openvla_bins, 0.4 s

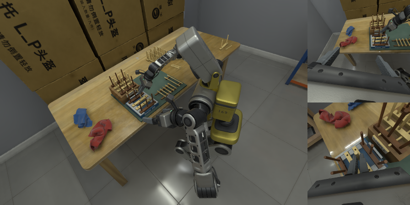R -105 -76 1128, -51 71 47, -32 -67 67, 7. L 9 58 713, -63 1 78, 75 -28 60, 110. Base. Camera 912, -13 -66 -74

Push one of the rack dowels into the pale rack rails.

95 154 120 113 87 119 0 128 128 128 128 128 128 255 128 128 128
